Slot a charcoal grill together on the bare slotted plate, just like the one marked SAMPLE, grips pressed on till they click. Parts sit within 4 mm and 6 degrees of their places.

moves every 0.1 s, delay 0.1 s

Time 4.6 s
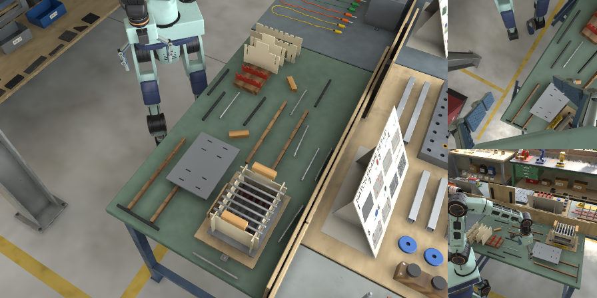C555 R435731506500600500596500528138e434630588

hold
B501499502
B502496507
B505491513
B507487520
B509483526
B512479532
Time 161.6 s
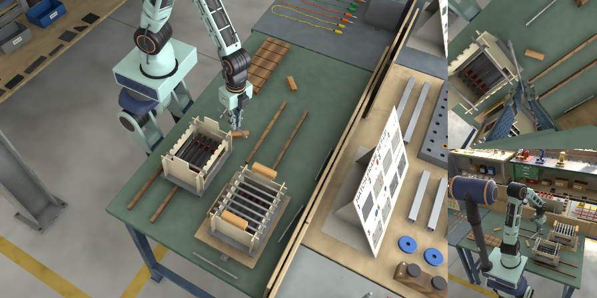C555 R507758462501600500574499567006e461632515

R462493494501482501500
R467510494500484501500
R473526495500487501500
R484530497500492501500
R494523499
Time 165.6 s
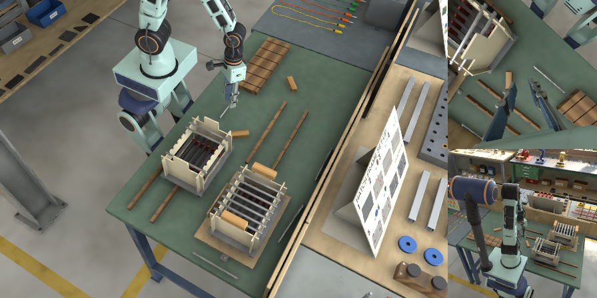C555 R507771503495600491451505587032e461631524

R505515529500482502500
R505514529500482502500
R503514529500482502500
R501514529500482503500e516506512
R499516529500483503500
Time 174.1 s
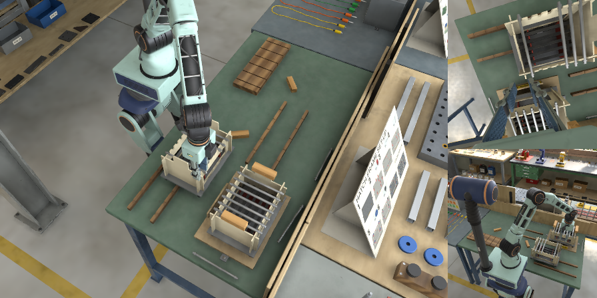C555 R482760408499600502549499587032e468647482

R499502445497499495500
R498502445497500496500
R499506445496500496500
R500511447496500496500
R501518450497500496500
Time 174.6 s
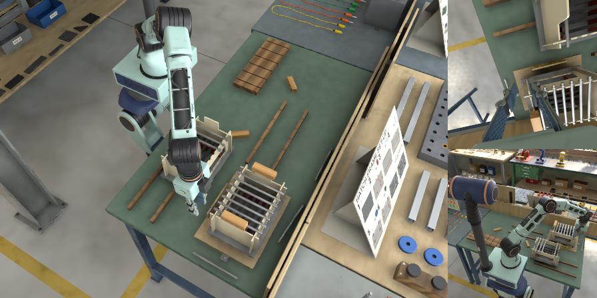C555 R481763378507600497549499587032e466664462

R502527452497499496500
R503537459497499496500
R505543468497500497500
R506547477
R507548485
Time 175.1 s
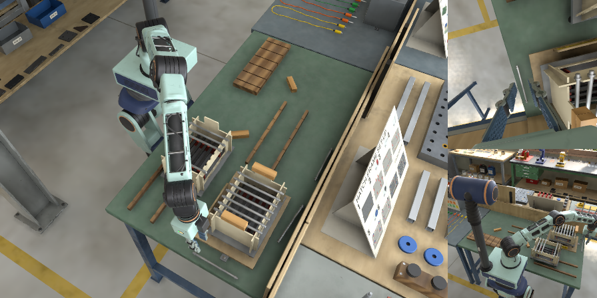C555 R483783359512599495548499588032e462692446

R506539492
R504526496
R502512498
R501504499499500499500
hold
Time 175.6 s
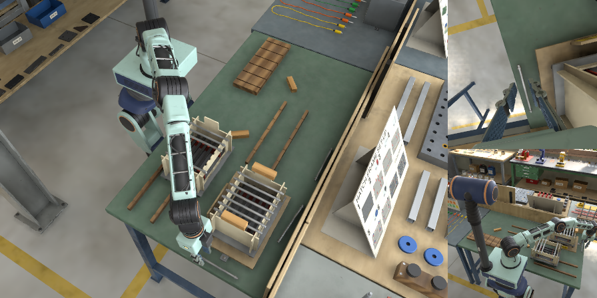C555 R485795356512599494548500588032e462702444

hold
R502508501500501500500
R504516500500503500500
R504519500
R503515499
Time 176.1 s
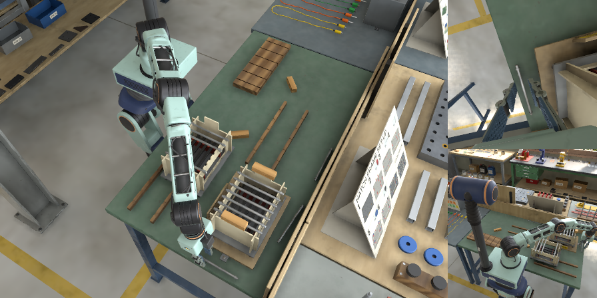C555 R486800356512599493550499586032e463705444

R501508499499500500500
hold
hold
R500501500500500500468
hold
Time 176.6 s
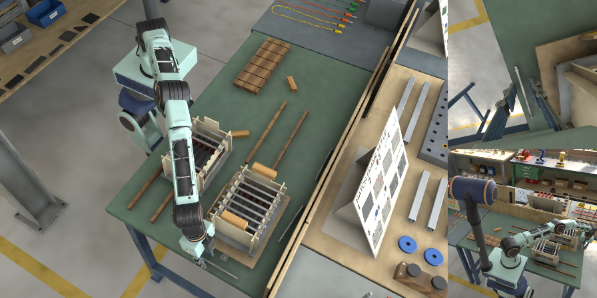C555 R486802356513599493550500586032e463706444

hold
hold
hold
hold
R500498500
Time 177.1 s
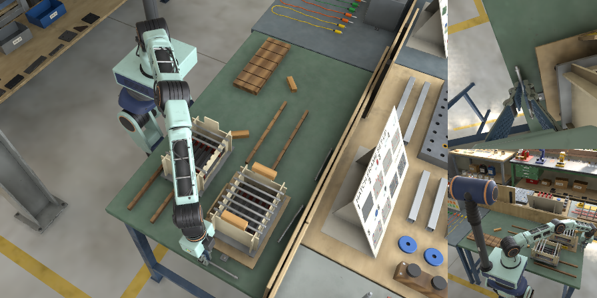C555 R486802356512599493550500586007e463706444

R500491500
R500480500
R500465500
R500453500e502476505
R500447501e502475507
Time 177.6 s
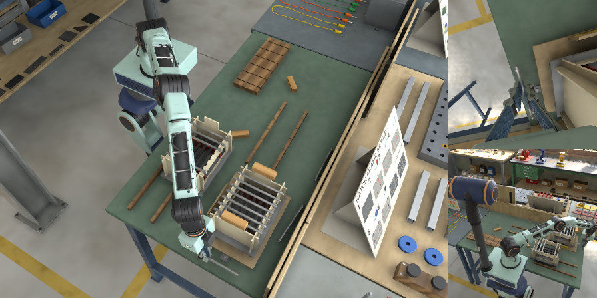C555 R486788356512599492550500586007e463697445

R500446503
R499445508
R497448515
R496452525
R494459533
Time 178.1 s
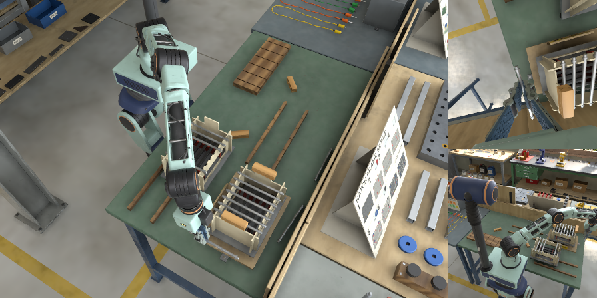C555 R485760362513599492550501586007e463676454

R493468542
R492478548
R491487552
R490494554
R491498554
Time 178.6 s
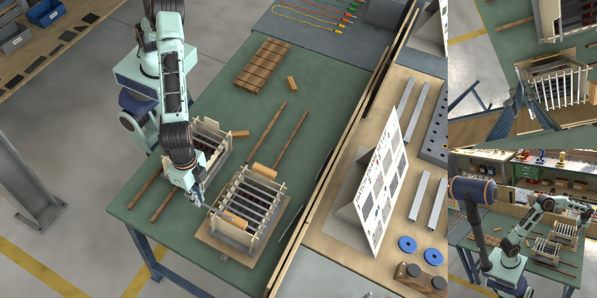C555 R481749388513599491550501586007e461649476

R491500555
R491500554
R491500553
R491500554
R490500555
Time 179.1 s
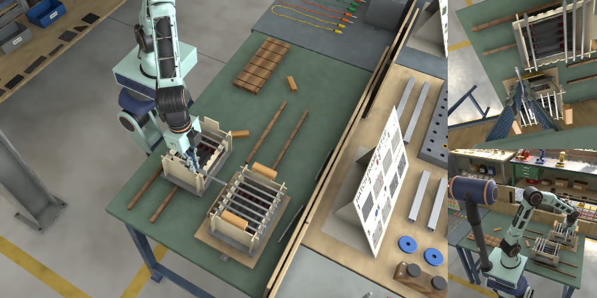C555 R476749417512599492550501587007e454635498

R490500555
R491501554
R491506552
R492514549
R494527539502500500500
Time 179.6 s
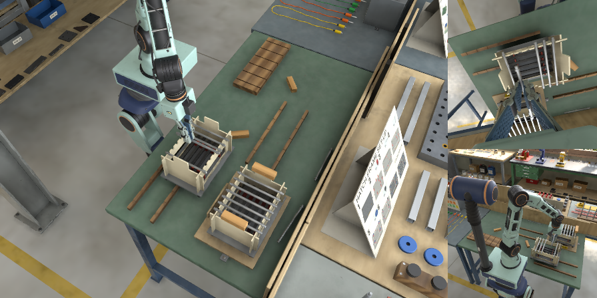C555 R471752446512599492550501586007e442629518

R496537527
R498534513
R498525505
R499512501
hold
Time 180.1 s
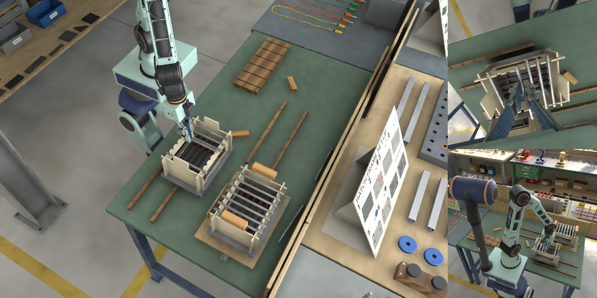C555 R469767454512599494550500587007e447630512

R500499500
hold
R500501500
R501506499499500500500
R501511499
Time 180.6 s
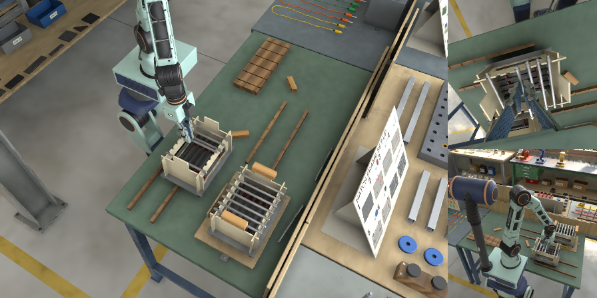C555 R469768454512599493550500586007e447630512

R500513499
R500513500500500499510
R500508500499500499507
hold
R500500501500500500500
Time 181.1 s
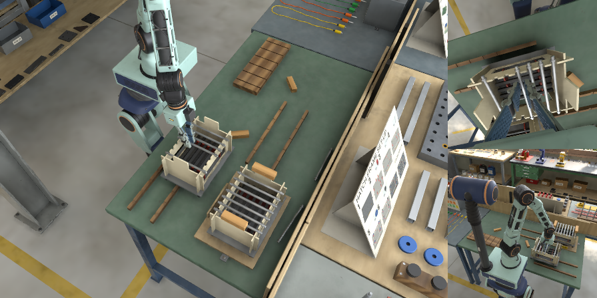C555 R470773454513599492550501586014e449631507

R500498501
R499491500
R500482501500501500500
R511473502500505500500
R524471502501510499500
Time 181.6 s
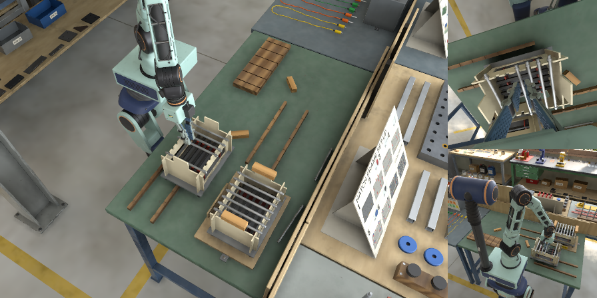C555 R471766454513599492553500585014e446629514

R538482501502515498500
R548497500502518497500
R552506499502519497500
R552507499502519497500
R551507499502518497500
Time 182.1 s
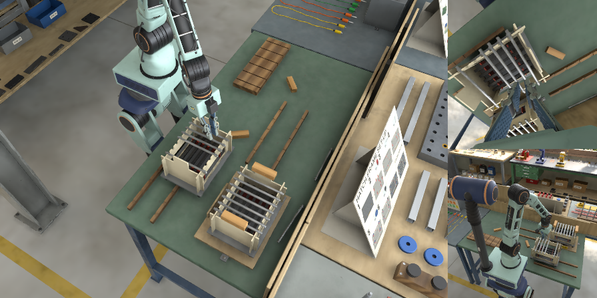C555 R495763454514599491577495564014e454631513

R552507499502518496500
R552507499503519496500e533510494
R551506499502519496500
R552506500502519496500
R551506499502518496500
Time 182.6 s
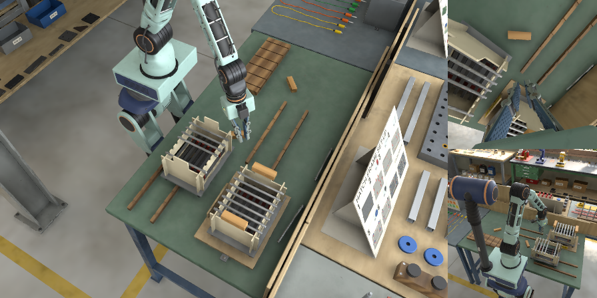C555 R523767454516598490594489533014e472637510

R551507499502518496500
R552507499502519496500
R552506499503519496500
R552506499503519496500
R551507499502518496500
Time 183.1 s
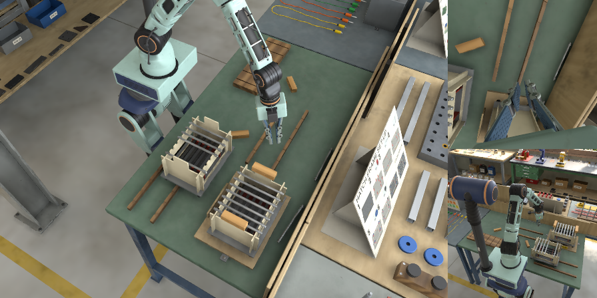C555 R551770454517598490598482498014e490647510

R551507499502518496500
R551507499502518496500
R551508498502518496500
R552513499503518495500
R548520497502516496500
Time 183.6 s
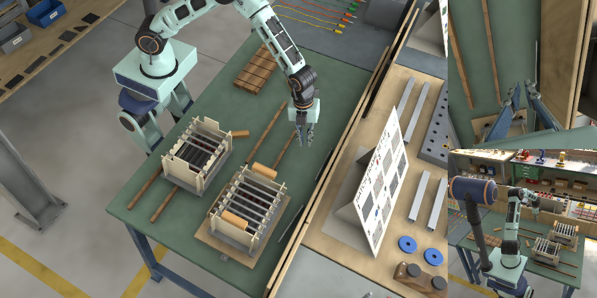C555 R579775453519597488591478464014e508664511

R540531496502512497500
R531539495501508497500
R519534494500505498500
R509523496
R503511497
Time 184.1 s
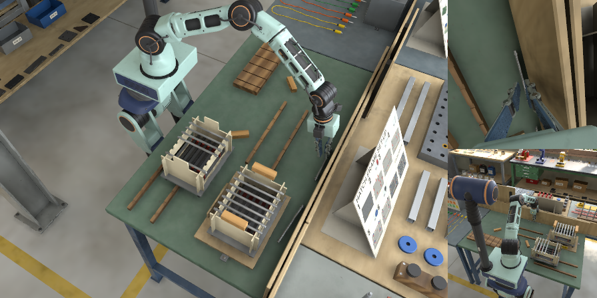C555 R594791452520597488584477451014e518683508

R500504498
R500500499
R500500500500500499500
hold
hold
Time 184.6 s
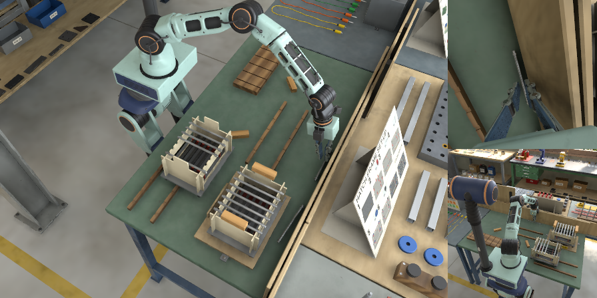C555 R594792451521597488584476451014e518683508

hold
hold
R500508500
R501516499
R502519498
R503516498
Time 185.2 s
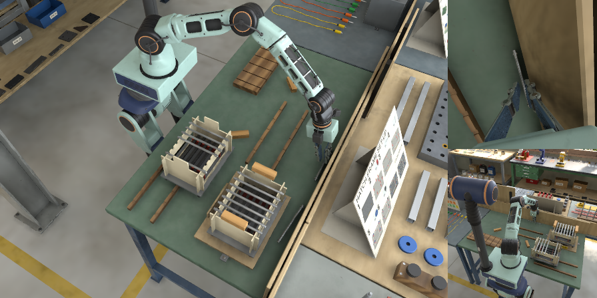C555 R594798451521597488584476452014e519687507

R503513498
R503511499
hold
R500502500
R500502500500500500486
hold
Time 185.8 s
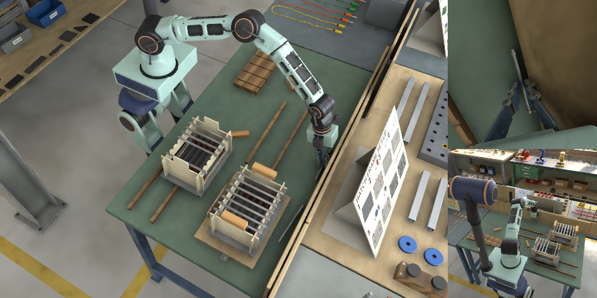C555 R595802450521597488584476452014e520691506

hold
hold
hold
hold
R500496500
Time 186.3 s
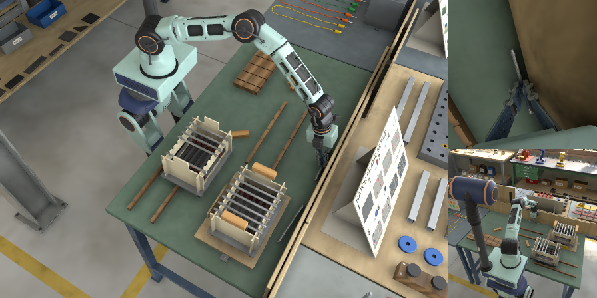C555 R595802450521597488584476452007e520691506

R499488500
R497473500500499500500
R493459499500497501500
R485453499499495502500
R475454499499492503500
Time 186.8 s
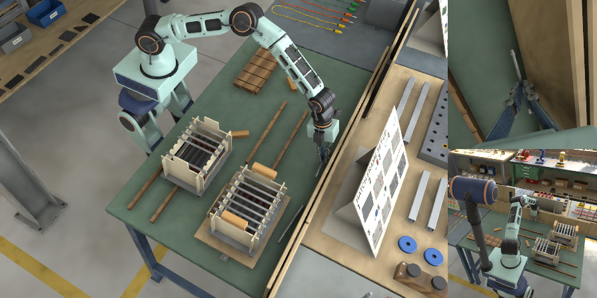C555 R593789450521597488586476454007e516679507

R465460498499488504500
R458468497499485504500
R453476497499483505500
R452483498499482506500
R452488497499482505500e476474499
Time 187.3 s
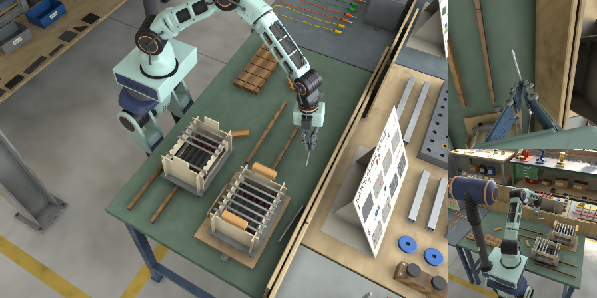C555 R572771449518598490596480478007e502658508

R451489497499482505500e475476499
R450489497499482505500
R451490497499482505500
R450490497500482505500
R451489497500482505500
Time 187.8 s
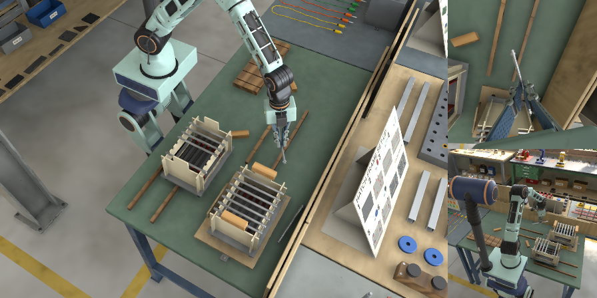C555 R546765447513599492598488513007e486645507

R451489497500482505500
R451489497500482505500
R451489497500482504500
R451489498500482504500
R450489498501482504500
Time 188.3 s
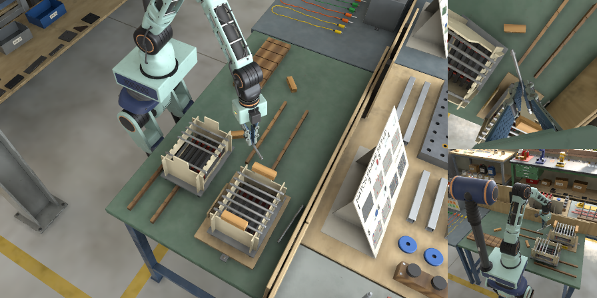C555 R519759446509600495589495545007e470637507

R451489497501482504500
R451489497501482504500
R451489498501482504500
R451491497501482504500
R451496497501482503500
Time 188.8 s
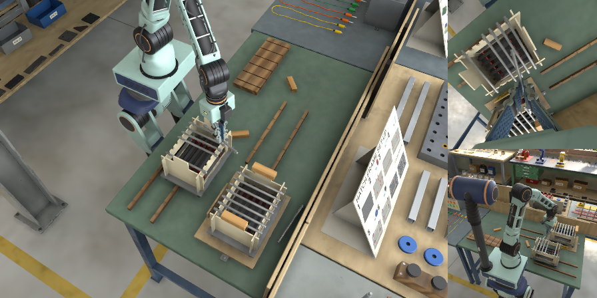C555 R492753444504600498569499572007e456632509

R457510497501484503500
R466527498501487503500
R478534498500491502500
R490528499500496501500
R497517501
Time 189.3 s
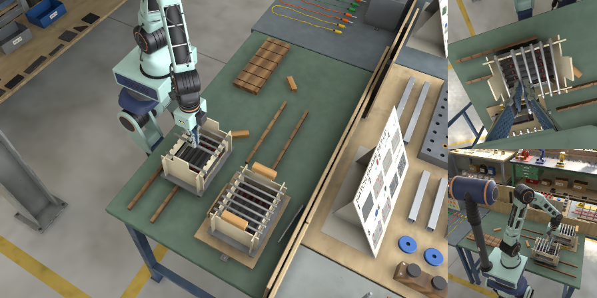C555 R474764443500600500550500587007e456634503

hold
hold
R500499500
hold
R500502500
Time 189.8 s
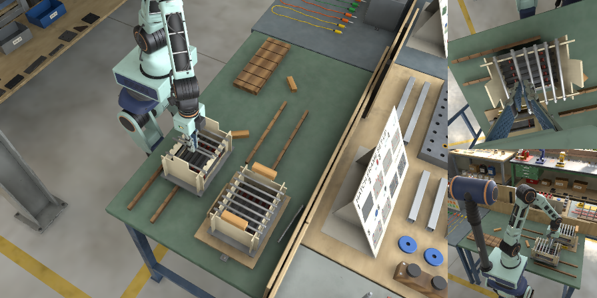C555 R474767443500600500550500587007e457634503

R500506500
R500509501499501500500
R500510501
R500510501500500499500
R500509499
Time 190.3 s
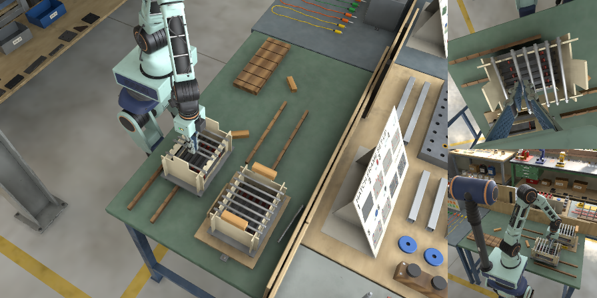C555 R474771444500600499551501586007e459635500

R500507499500500500510
R500503500500500500507
hold
hold
R500495500
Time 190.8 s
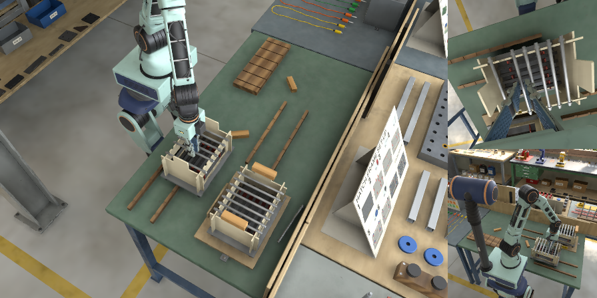C555 R474773443501600500550500586014e459636499

R501487500
R506476499499503500500
R515468497498508500500
R525470495496512500500
R532482494495515500500
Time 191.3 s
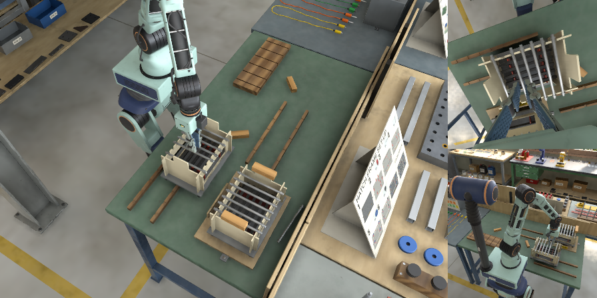C555 R478762442501600497557502582014e456633507

R535493493495517500500
R536498492495518499500
R536499492495518498500
R535499492495518497500
R535499492494517497500
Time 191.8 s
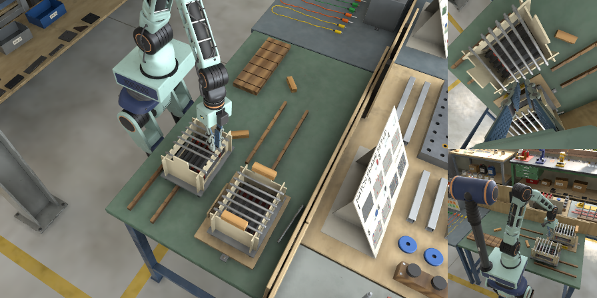C555 R498758439500599488580508559014e465635508

R536499493494517497500
R537498493494518496500
R535498492494517496500e525509507
R535499493494517496500
R536499493494517496500
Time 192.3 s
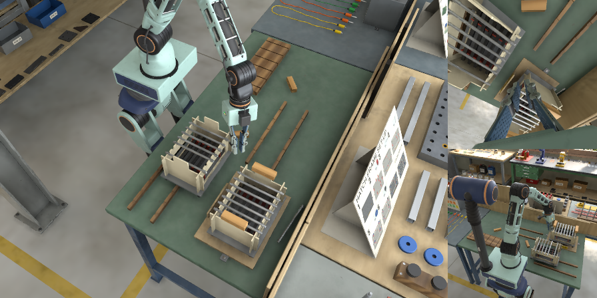C555 R517758435500597477595507529014e478639511

R535499492494517495500
R535499492494517495500
R535499493494516494500
R537500493494516494500
R535501491494516494500
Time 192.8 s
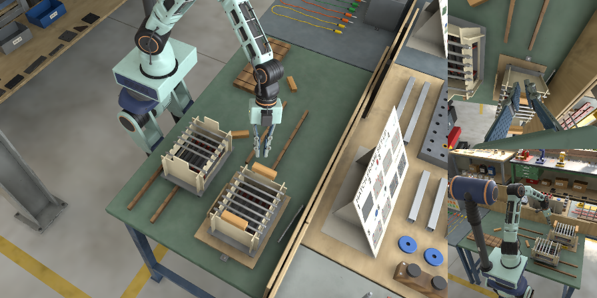C555 R536757431499595467600500497014e492648515

R535504489494516493500
R535508487494516493500
R536512485494516493500
R535520482494515492500
R532529477494514492500
